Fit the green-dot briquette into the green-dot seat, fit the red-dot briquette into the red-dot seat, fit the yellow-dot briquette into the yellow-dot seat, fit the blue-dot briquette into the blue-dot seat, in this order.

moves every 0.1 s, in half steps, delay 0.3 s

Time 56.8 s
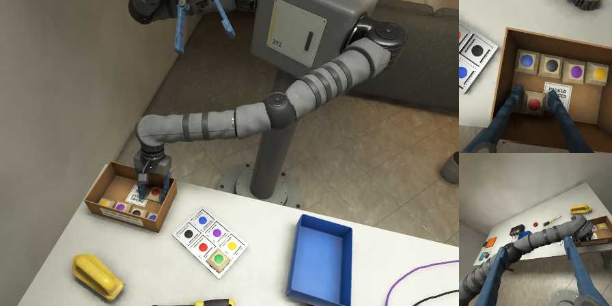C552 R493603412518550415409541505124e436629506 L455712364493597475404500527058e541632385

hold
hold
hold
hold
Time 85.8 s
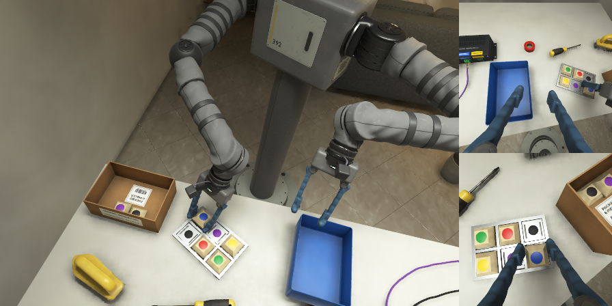C552 R491709344471592473426496567048e479628435 L561668329472584453414500552054e662610353

R500500500500500500506
hold
hold
hold
hold
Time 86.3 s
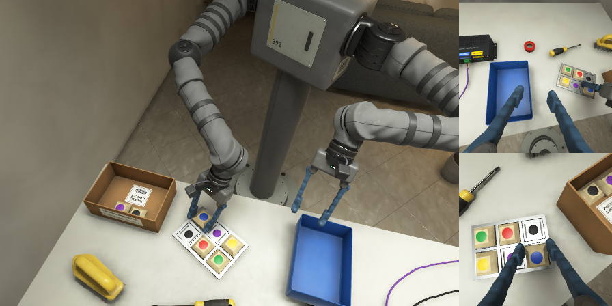C552 R491709344471592472426497567052e478629436 L561668329472584453414500552054e662610353

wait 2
R500484500
R500466500
R500432503
R501404507
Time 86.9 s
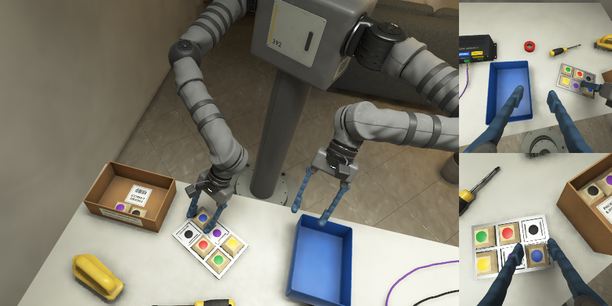C552 R491709344471592472426497567055e478629436 L561668329472584453414500552054e662610353

R504382517
R507378531502500499525
R510388551
R513402567
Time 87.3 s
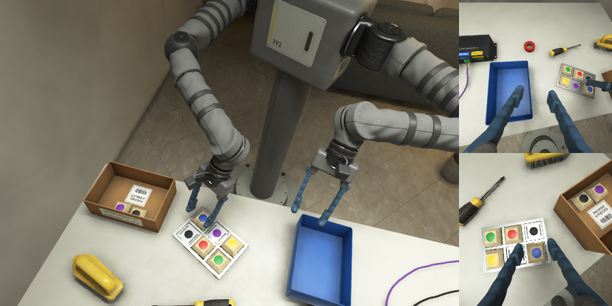C552 R492698344471592472426497567055e476623436 L561668329472584453414500552054e662610353

R514430568
R511456558
R508480535
hold
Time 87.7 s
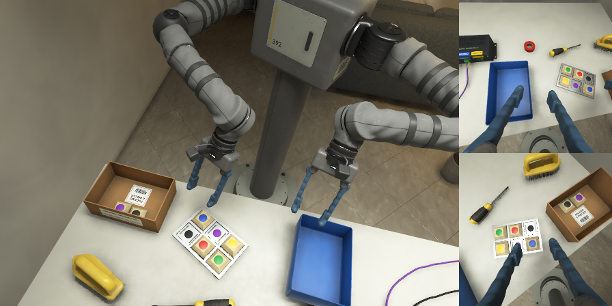C552 R493680353472592472426498567073e469610440 L561668329472584453414500552054e662610354

hold
hold
hold
hold
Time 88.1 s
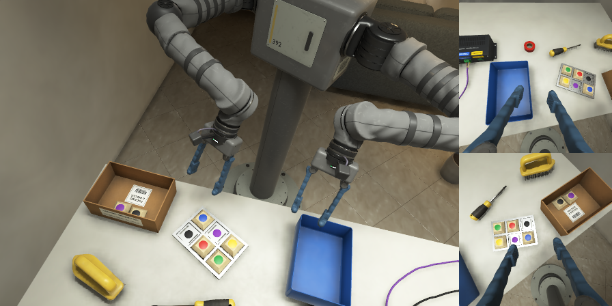C552 R494676358472592472426497567080e464605444 L561668329472584453414500552054e662610354

hold
hold
hold
hold
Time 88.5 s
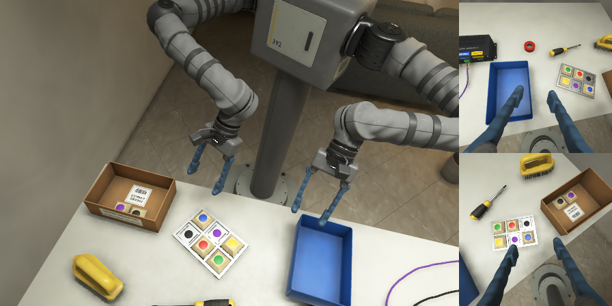C552 R494676358472592473426497567080e465605444 L561668329472584453414500552054e662610353

hold
hold
hold
hold
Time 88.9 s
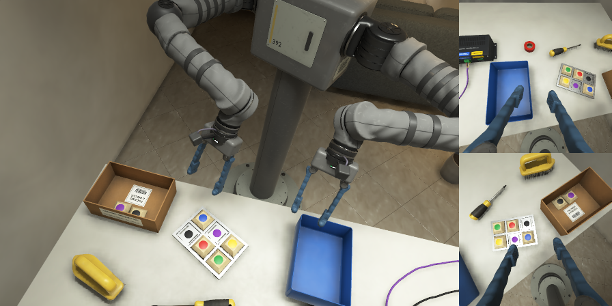C552 R494676358472592473426497567080e465605444 L561668329472584453414500552054e662610353

done
